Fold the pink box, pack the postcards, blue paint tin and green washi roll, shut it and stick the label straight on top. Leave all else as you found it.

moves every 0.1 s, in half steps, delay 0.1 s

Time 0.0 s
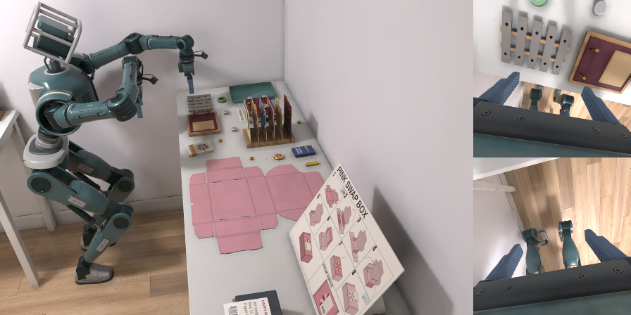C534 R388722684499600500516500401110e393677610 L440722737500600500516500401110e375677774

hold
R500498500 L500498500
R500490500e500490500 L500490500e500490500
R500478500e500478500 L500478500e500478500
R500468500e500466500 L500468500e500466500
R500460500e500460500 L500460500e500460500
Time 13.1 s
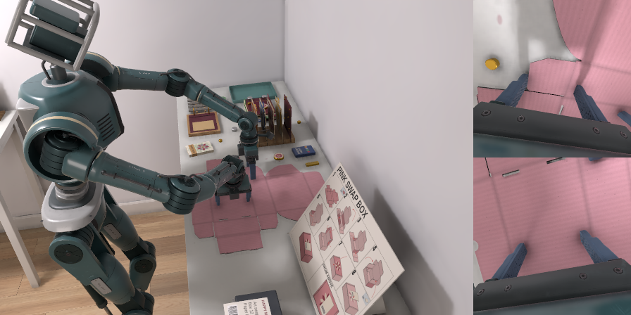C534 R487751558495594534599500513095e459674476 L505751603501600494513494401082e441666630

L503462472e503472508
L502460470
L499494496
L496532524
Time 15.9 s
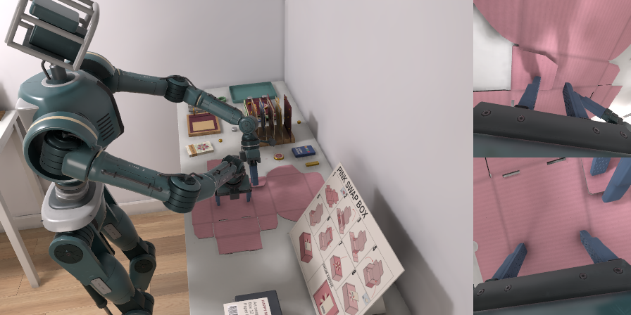C534 R488751558495594534599500513095e460673477 L508747579506591458511458410043e440671627

L500454536525500503500e509446521
L490468543525500503521
L460482544520500502500
L427492540512500503500
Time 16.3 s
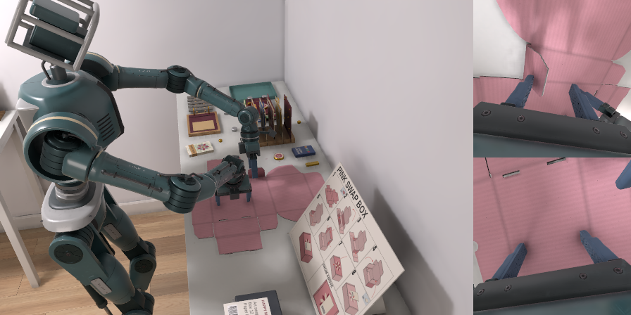C534 R488751558495594534599500513095e460673477 L506738586504597476512475404073e441660634

L409502533508500501500
L405508528507500502500
L406514526508500504500e459486552
L406516523510500503500e462484545
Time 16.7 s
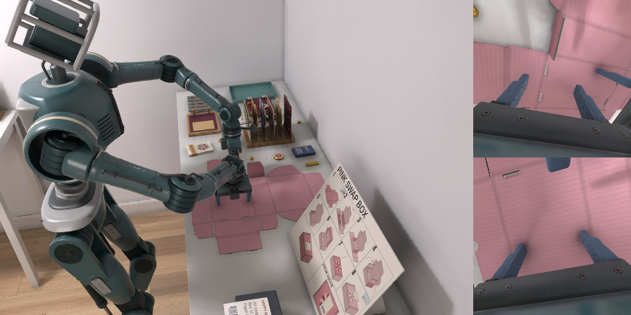C534 R488751558495594534599500513095e460673477 L488738592503598482512482402080e433657646

L408518522508500501500
L406520523507500502500
L406520523508500504500
L412518521508500504500
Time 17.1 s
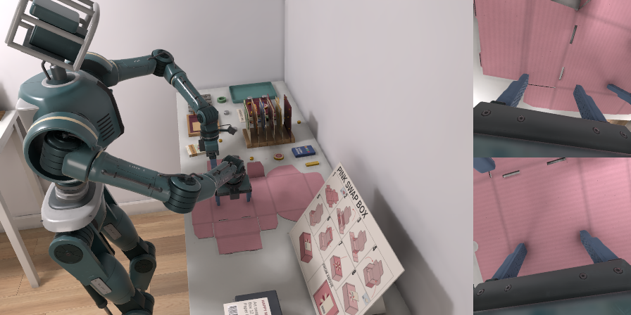C534 R488751558495594534599500513095e460673477 L468742596502599488512488402080e424656656

L447510513
L481506505501500502500
hold
hold
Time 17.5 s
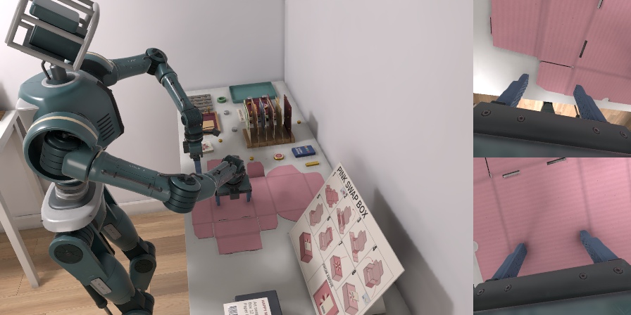C534 R488751558495594534599500513095e460673477 L455744599501600492513492401080e418656660

hold
hold
L504502502
L507502502
hold
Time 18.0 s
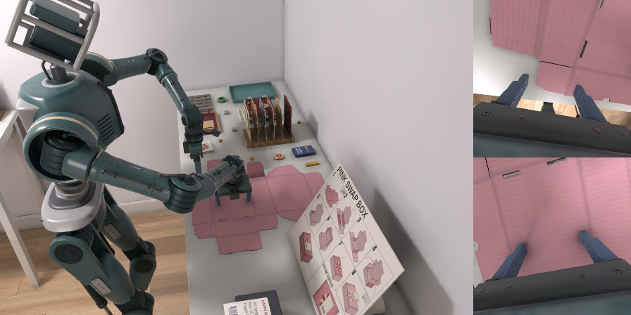C534 R488751558495594534599500513095e460673477 L455744599501600492513492401080e418656660

hold
hold
L503522498
L507542492e518514484
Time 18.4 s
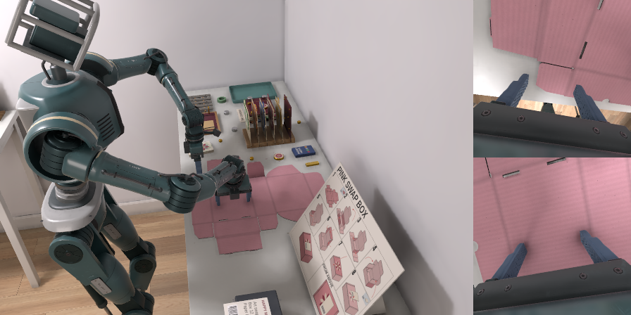C534 R488751558495594534599500513095e460673477 L456744599501600492513492401080e418656660

L505542491
L504530489
L503518485
L505506481
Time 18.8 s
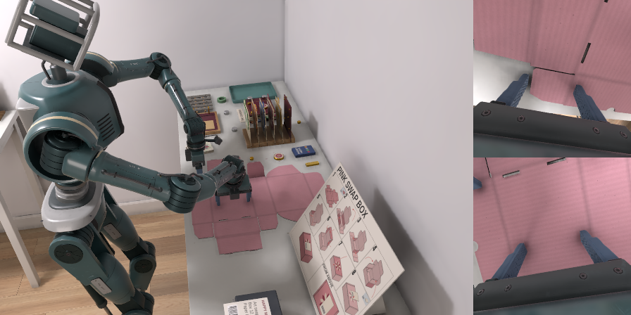C534 R488751558495594534599500513095e460673477 L457751597501600493513493401081e422659656

L504504479
L503500485
L503490485
L504476482
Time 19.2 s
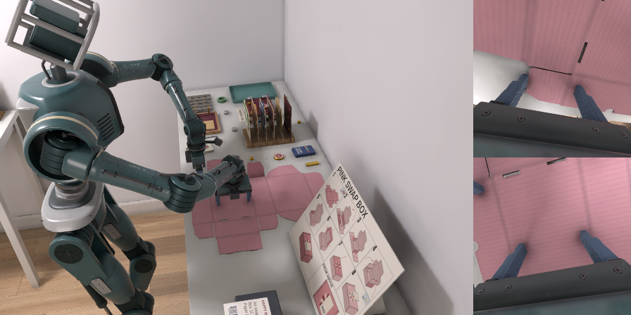C534 R488751558495594534599500513095e460673477 L457751595501600494513494401082e423660655

L506462478
L506458475
L504490502
L499530528
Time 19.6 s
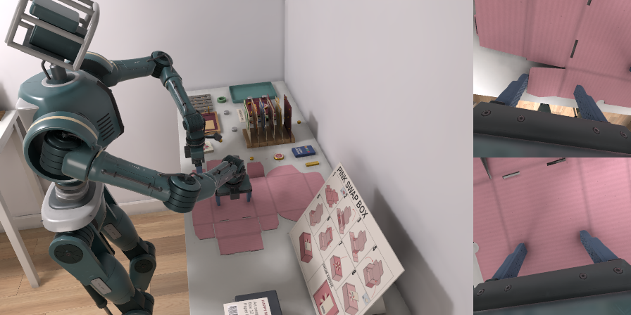C534 R488751558495594534599500514095e460673477 L457744593501600494513494401081e424657655

L499544528497502500500
L500534510
L504516489
L505502481e514500489
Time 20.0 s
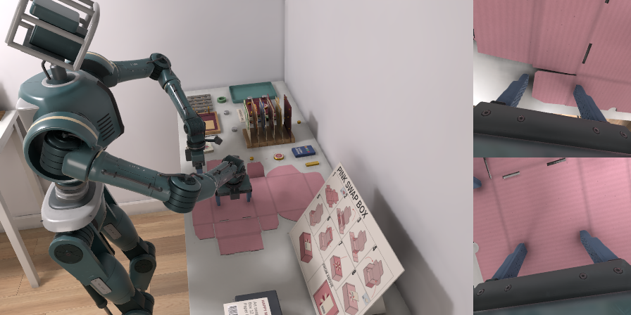C534 R488751558495594534599500514095e460673477 L457751597501600493512493401081e421660657

L504486479494500499500e506492498
L503470485489500499490e491484512
L503454485480500498500
L504446479478500497481
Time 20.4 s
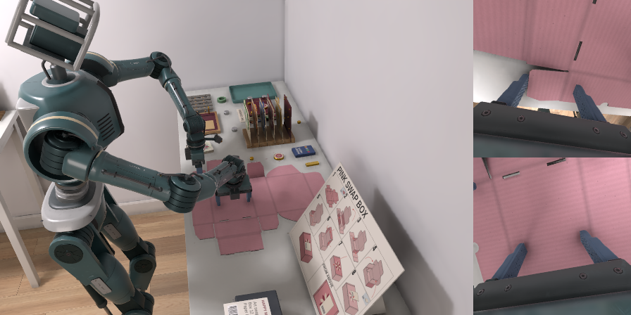C534 R488751558495594534599500514095e460673477 L457747595501599489512489401075e422659656

L505450468478502497500
L507460464482502499488
L506472465484500500500
L507482464484500500489
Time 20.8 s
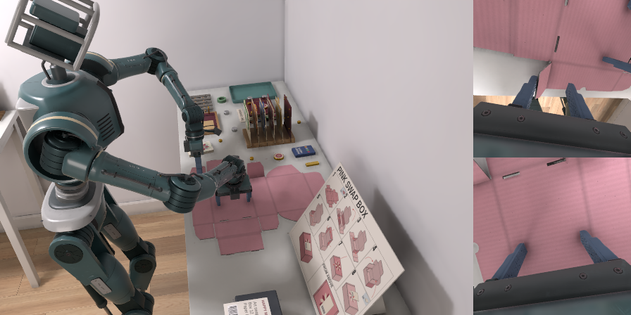C534 R488751558495594534599500514095e460673477 L458737587503596473512473404050e418655660

L506498465484500500500
L506510465486500498500
L504522466489500499500
L505530468
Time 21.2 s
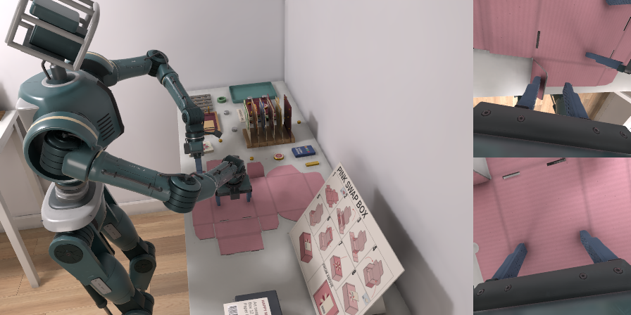C534 R488751558495594534599500514095e460673477 L459737580504594465511465407041e419657659

L506532472494500499500
L505534473494500499500e515518483
L504534479493500501500e512516486
L505532483492500499500
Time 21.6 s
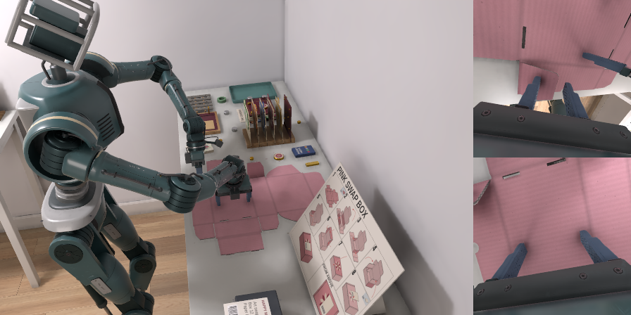C534 R488751558495594534599500514095e460673477 L459744574505592461511461409041e422662655

L504530489
L502522493500500500510
L501488504508500501500
L499460518518500504517
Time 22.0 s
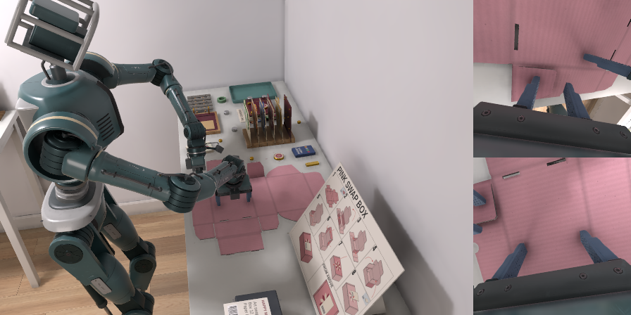C534 R488751558495594534599500514095e460673477 L460747572506591459511459409047e423665653

L499452534524500504500
R497518500500504500485 L505462542525500503536
R500496487497516502500 L537476537516504500500
R506472472494532505500 L569480527506510498500e520480487
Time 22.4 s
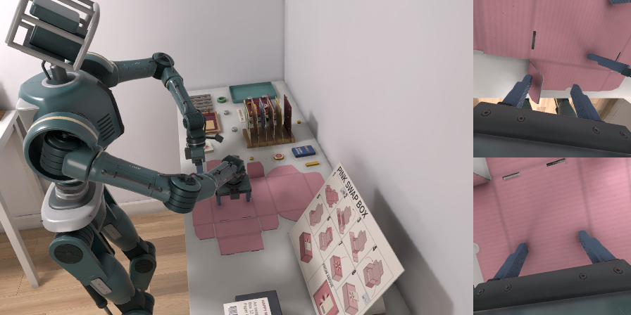C534 R488751558495594534599501512086e460673476 L460739579503597475511475404074e425658654

R522458463493548508500 L570484511500532490500e520480487
R529464459491558512500 L548492500499554483500
R536478459490562513500 L535500493500564480500
R540488461490562513500 L533502487498566478500
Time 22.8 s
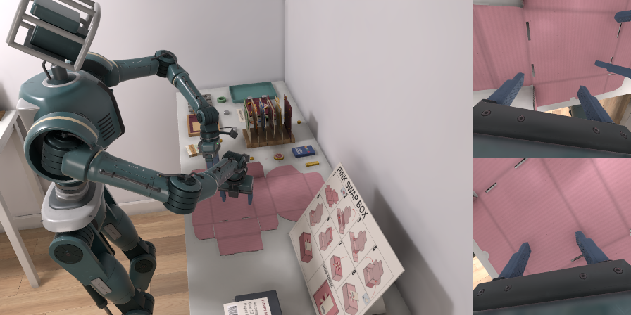C534 R493744549501596527595508469080e461668470 L474736581505597474475476406095e429655651

R542492460491562512500 L531504481498566478500
R542494460491562512500e504486499 L530506479500564480500
R544494458490564513500 L527508476500566480500
R542494460490562513500 L527508476498566478500
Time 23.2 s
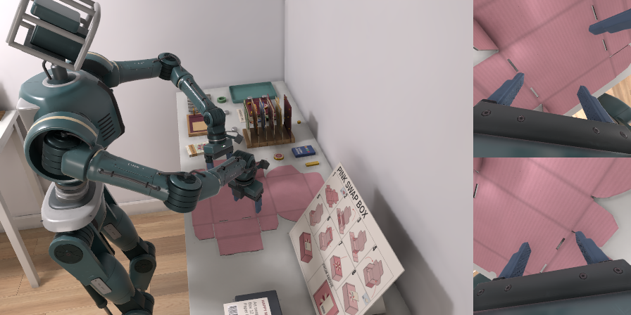C534 R501742541503598521574512434080e461666469 L480737577505596471436481425095e432657648

R542494460489562511500 L526508475498566478500e517508476
R539496459489562511500 L525506473498566478500e519504475
R539496459490562513500 L524508476498566478500
R537496463491558512500 L523508477498560481500
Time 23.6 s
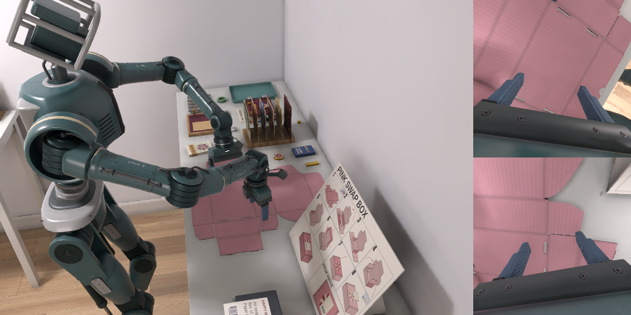C534 R510741532501599511534510407080e462665472 L485738572505594467406493466095e436658642

R524496479495536507500 L513504485499538488500
R508500491
hold
hold
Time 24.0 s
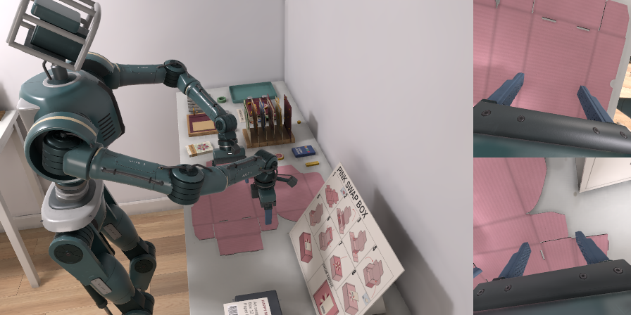C534 R514740528499600508513508401080e463664474 L488739569504594466401500488095e438660639

hold
hold
L498500501
L497500500
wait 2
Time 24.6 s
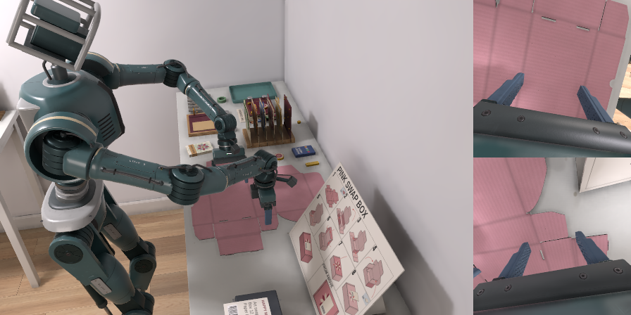C534 R514740528499600508513508401080e463664474 L487739569504594466401500488095e438660639

hold
R501536502 L497538500
R501568502 L496572501
R500566503 L496574501500502500500
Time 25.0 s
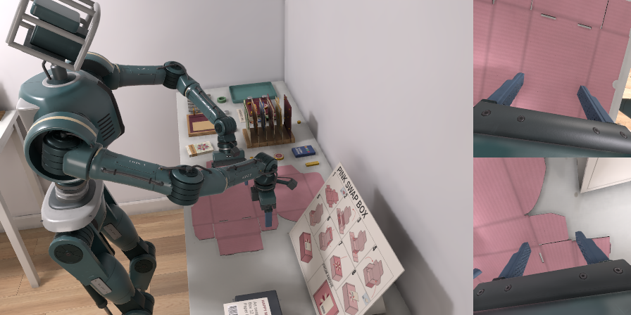C534 R514745528499600508513508401080e462666475 L487744569504594466401500488095e438662639

R500540503 L498550501e502524483
R498518501 L499526498e503508490
R498512501
hold
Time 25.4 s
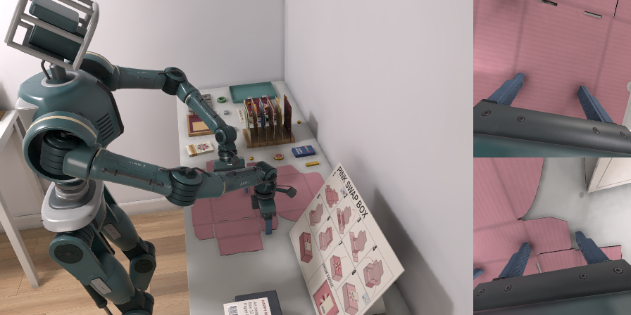C534 R515751528500600508513508401080e461670480 L487751569504594465401500488095e438666636

hold
R498506514 L497522500
R495504527e502496516
R495500529
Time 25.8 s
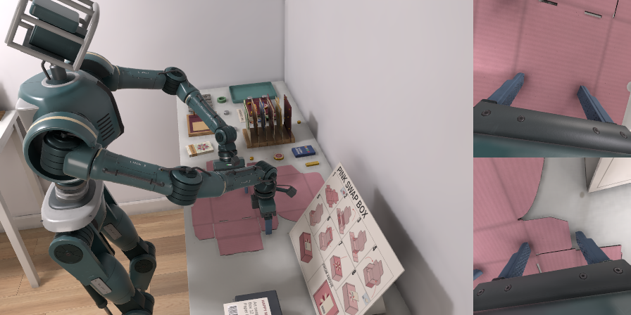C534 R515752529500600506513506401081e461670481 L487751569504594466401500488095e438666636

R498498520 L497524500
R498488517
R498474520
R495462527
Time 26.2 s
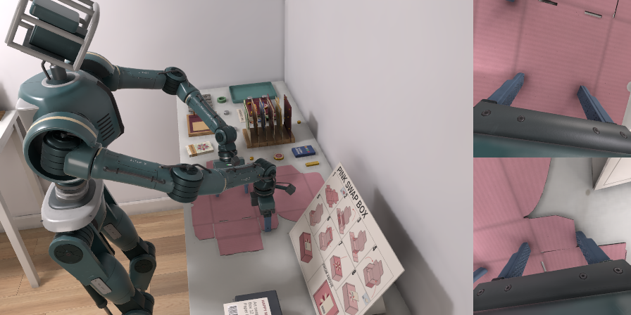C534 R514750531500600506513506401081e461669482 L487751569504594466401500488095e438666636

R497460528
R499492506504498502500
R502530476
R503544475
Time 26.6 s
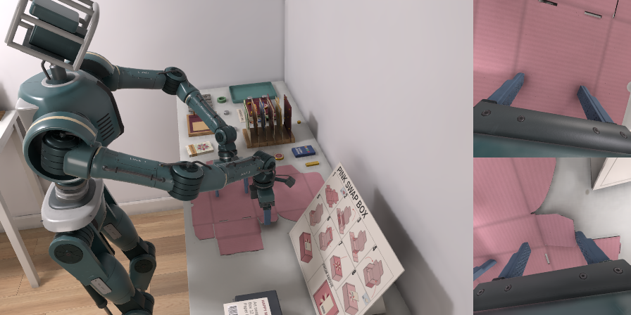C534 R514746532500600507514507401080e462666481 L487751569504594466401500488095e438666636

R504534492
R501516514
R500502520
R501484517506500501500
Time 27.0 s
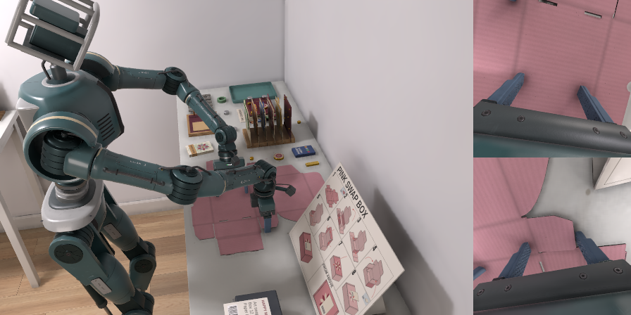C534 R514751531499600508514508401080e461670481 L487751569504594465401500488095e438666636

R501470517511500501489
R500456520518500504500
R498448524522500503480e504480464
R496452536522498503500e503484475
